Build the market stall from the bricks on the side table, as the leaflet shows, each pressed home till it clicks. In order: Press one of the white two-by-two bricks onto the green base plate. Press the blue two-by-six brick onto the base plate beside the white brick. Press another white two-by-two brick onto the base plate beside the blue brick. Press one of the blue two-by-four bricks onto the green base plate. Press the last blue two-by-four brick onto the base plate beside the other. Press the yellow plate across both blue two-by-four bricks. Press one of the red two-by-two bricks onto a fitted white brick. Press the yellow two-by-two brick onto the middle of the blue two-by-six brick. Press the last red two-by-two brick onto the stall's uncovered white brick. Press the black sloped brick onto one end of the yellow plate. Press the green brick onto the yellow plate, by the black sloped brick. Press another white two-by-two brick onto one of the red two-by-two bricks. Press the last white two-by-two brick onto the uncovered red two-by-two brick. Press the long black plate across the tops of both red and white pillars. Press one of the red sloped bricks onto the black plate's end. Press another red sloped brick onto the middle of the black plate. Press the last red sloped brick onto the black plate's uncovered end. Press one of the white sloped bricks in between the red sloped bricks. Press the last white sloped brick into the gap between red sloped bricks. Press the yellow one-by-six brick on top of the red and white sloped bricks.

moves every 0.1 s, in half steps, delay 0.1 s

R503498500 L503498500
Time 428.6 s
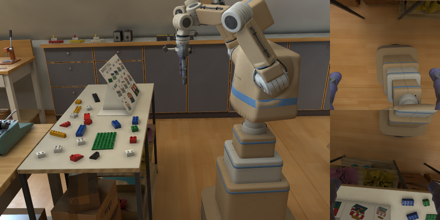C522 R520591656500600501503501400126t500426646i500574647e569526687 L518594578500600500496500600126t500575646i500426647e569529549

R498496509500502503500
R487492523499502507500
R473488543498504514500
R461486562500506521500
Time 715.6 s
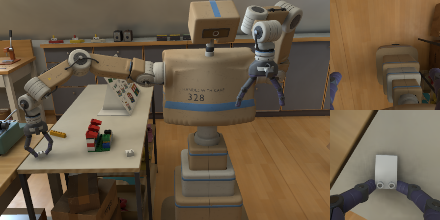C522 R363661534500600501586499551025t500480645i500522646e410572563 L579594491500600500400500502126t500575646i500426647e611529540

R504440504499552501500
R504436504500570500500
R503454503501578499500
R504478501501578499500
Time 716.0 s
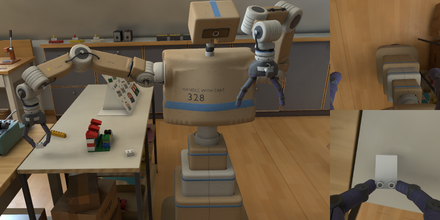C522 R363650534500600500599501510025t500480645i500522646e411567564 L579594491500600500400500502126t500575646i500426647e611529541

R503492503500572500500
R504496504500562500500
R504496504500542500500
R503496503500524500500
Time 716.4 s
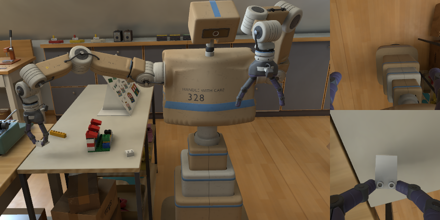C522 R363648534500600500592500461025t500480645i500522646e411568562 L579594491500600500400500502126t500575646i500426647e610529540

R503496503500512500500
hold
hold
hold
B492502500
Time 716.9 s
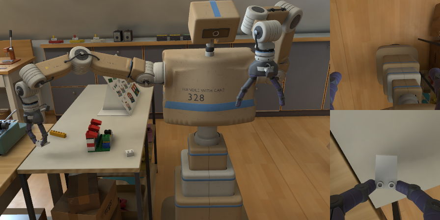C522 R363648534500600500589500454025t500480645i500522646e411569562 L579594491500600500400500502126t500575646i500426647e611529540

B477505501
B462508501
R508494512 B453510501
B450511501
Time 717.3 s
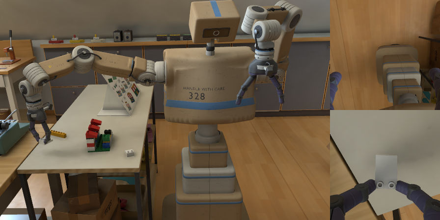C522 R365649542500600501589500454025t500480645i500522646e413569572 L581594500500600500400500502126t500575646i500426647e614529550

B453511501
B462509501
B474506501
hold
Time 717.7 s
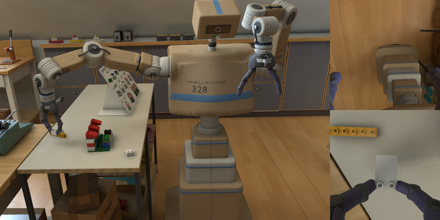C522 R371648562500600500589500454025t500480645i500522646e418569590 L586594521500600500400500501126t500575646i500426647e617530569

hold
hold
hold
hold
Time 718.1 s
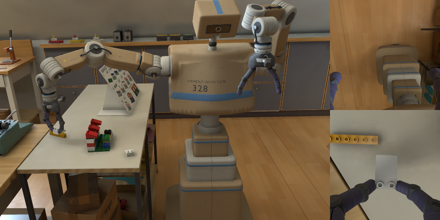C522 R371649563500600501589500454025t500480645i500522646e419569592 L587595522500600501400500501126t500575646i500426647e618530572

hold
hold
hold
hold
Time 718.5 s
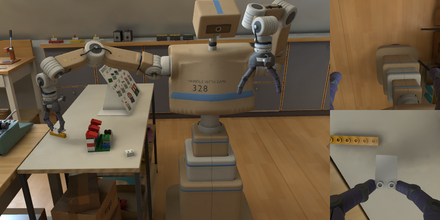C522 R371649564500600500589500454025t500480645i500522646e419569593 L587594523500600500400500501126t500575646i500426647e618529572

hold
R523476499500514500500
R545454492500532500500e508462521
R571432483500554500500e516440533
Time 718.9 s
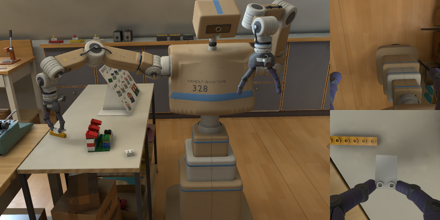C522 R373647563500600500587500451025t500480645i500522646e419568594 L587594523500600500400500501126t500575646i500426647e618529572

R590422481500572500500e523434534
R599434479499580499500e526440528
R602458479500580497500e525452520
R591492480501572496500e516472509
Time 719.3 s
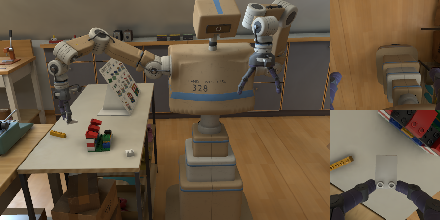C522 R390633558498600500554501416025t500480645i500522646e423554603 L587594523500600500400500501126t500575646i500426647e618529572

R574518483500562497500e509486502
R556528488500544497500e503496497
R535528494498526496500e497508495
R515516498e494510495
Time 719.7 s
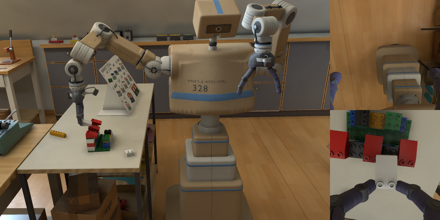C522 R406635554499600501511501401025t500480645i500522646e425550604 L587594523500600500400500501126t500575646i500426647e618529572

R507504501499504499500
hold
hold
hold
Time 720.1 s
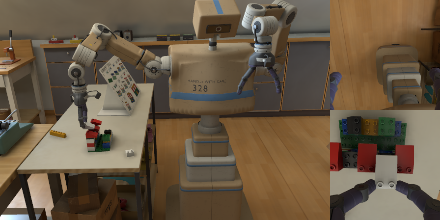C522 R408637554500600500505500400025t500480645i500522646e425551605 L587594523500600500400500501126t500575646i500426647e618529572

hold
hold
R500498503
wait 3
R502498504496500496500
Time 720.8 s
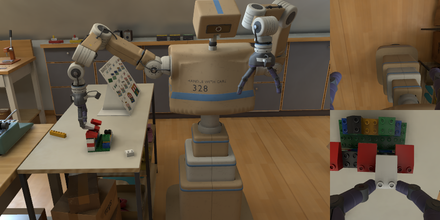C522 R407638554500600500506500400025t500480645i500522646e425551605 L587594523500600500400500501126t500575646i500426647e618529572

R500502508487500491500
R500506508481500488500
R502508507484500494500
R503506505492500500500
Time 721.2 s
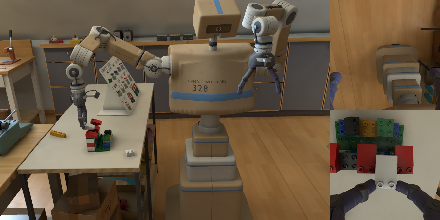C522 R407639554506599491505491401025t500480645i500522646e422555611 L587594523500600500400500501126t500575646i500426647e618529572

R503502505
R502498504506500500500
R501500501518500500500
R503504497523500502500
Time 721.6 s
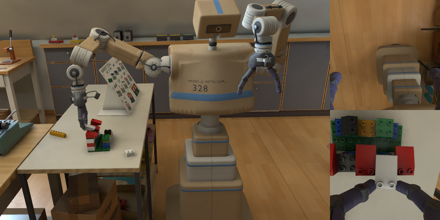C522 R408640555506599489505489401025t500480645i500522646e421557613 L587594523500600500400500501126t500575646i500426647e618529572

R504508496
R503508500
R502508504
R503508503
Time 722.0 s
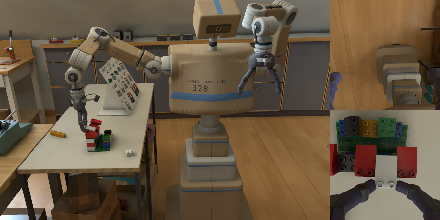C522 R408642554506600499505499400025t500480645i500522646e422555605 L587594523500600500400500501126t500575646i500426647e618529572

hold
hold
hold
Rt500521491i500468485
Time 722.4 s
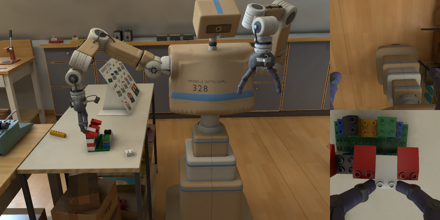C522 R408644554506600499505499400025t500480645i500522646e422556605 L587594523500600500400500501126t500575646i500426647e618529572

Rt500510497i500484495
Rt500499500i500500501
Rt500498500i500502500
Rt500496500i500504500
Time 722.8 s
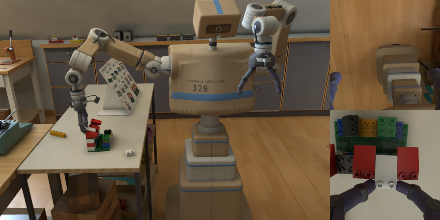C522 R408644554506600499505499400027t500479646i500522646e422556605 L587594523500600500400500501126t500575646i500426647e618529572

Rt500488500i500511499
Rt500482500i500517500
Rt500486500i500513500
Rt500493500i500507500
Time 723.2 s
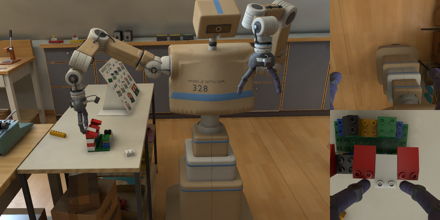C522 R408644554506600499505499400049t500467646i500532646e422556605 L587594523500600500400500501126t500575646i500426647e618529572

hold
hold
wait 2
R503482503500490500500
R506464503499474501500
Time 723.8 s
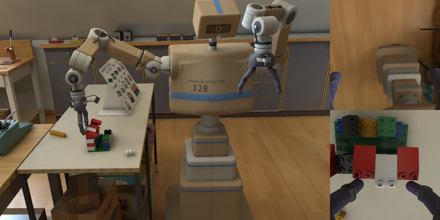C522 R408644554506600499505499400063t500460646i500539646e422556605 L587594523500600500400500501126t500575646i500426647e618529572

R509452502497450503500
R511448502497428506500
R513460504498416509500
R516482503499410510500
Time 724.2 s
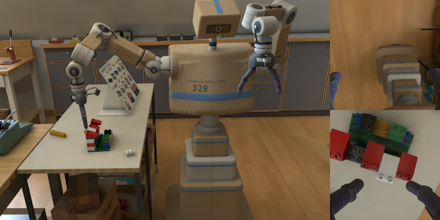C522 R409635554503600500540498408063t500460646i500539646e426549605 L587594523500600500400500501126t500575646i500426647e618529572

R514494502501410511500
R513498504502410513500
R513500504503414511500
R513506504505420507500
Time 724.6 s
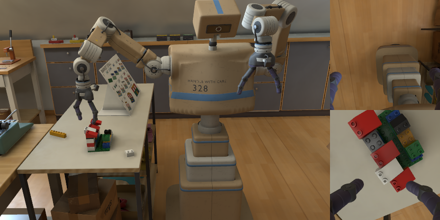C522 R411633554495600500589504454063t500460646i500539646e430544606 L587594523500600500400500501126t500575646i500426647e618529572

R511514502504436504500
R507522501503456503500
R506524503501474501500
R503520503
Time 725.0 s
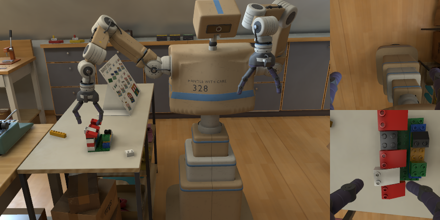C522 R413637554491600500600509501063t500460646i500539646e431543605 L587594523500600500400500501126t500575646i500426647e618529572

R503512503500498500500
hold
hold
hold
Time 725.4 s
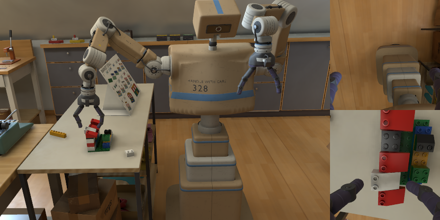C522 R413640555491600500599509506063t500460646i500539646e430544604 L587594523500600500400500501126t500575646i500426647e618529572

hold
R501510501t500505500i500495500
R501522501
R501522501t500505500i500495500
R503516503t500505500i500495500
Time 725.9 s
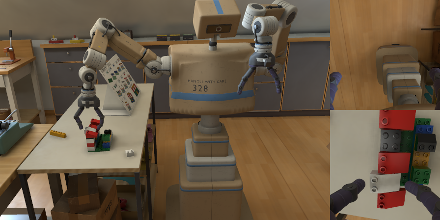C522 R413643554491600500599509506056t500463646i500536646e429546603 L587594523500600500400500501126t500575646i500426647e618529572

R503506503t500505500i500495500
R502500504t500505500i500495500
Rt500505500i500495500
R501498501i500495499
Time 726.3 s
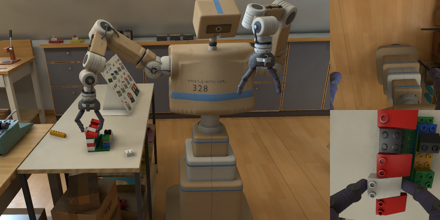C522 R413645555491600500599509506046t500469646i500531646e428547603 L587594523500600500400500501126t500575646i500426647e618529572

Rt500512497i500481495
Rt500521493i500469489
Rt500524491i500465486
Rt500525491i500464486
hold
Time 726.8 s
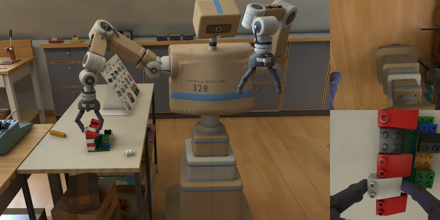C522 R413646554491600500599509506041t500471646i500529646e428547603 L587594523500600500400500501126t500575646i500426647e618529572

R503494503
hold
R506496503
R511496502
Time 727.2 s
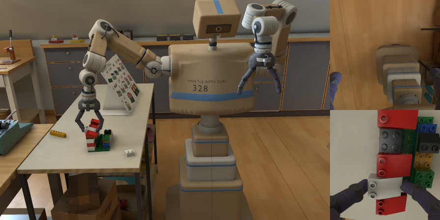C522 R413645555491600500599509506041t500472645i500529646e428547603 L587594523500600500400500501126t500575646i500426647e618529572

R516496503
R514496502
R509496502501502499500
R503498503
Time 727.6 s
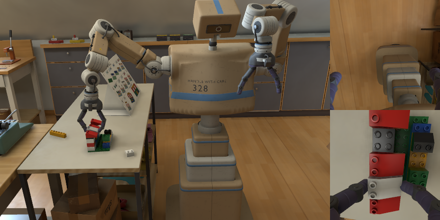C522 R416645555491600500599509506041t500472645i500529646e428547603 L587594523500600500400500501126t500575646i500426647e618529572

R503502503500500500500
R503504503
R503508503
R503514503
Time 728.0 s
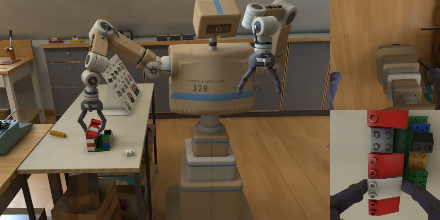C522 R416646555492600500600508505041t500472645i500529646e428547602 L587594523500600500400500501126t500575646i500426647e618529572

R504516504
R504516504
R503516505
hold
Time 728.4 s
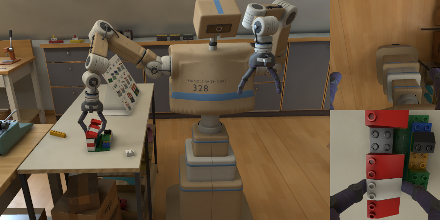C522 R416647555491600500599509505041t500471645i500529645e427548602 L587594523500600500400500501126t500575646i500426647e618529572

R502504504
R502496504
R500496503
hold
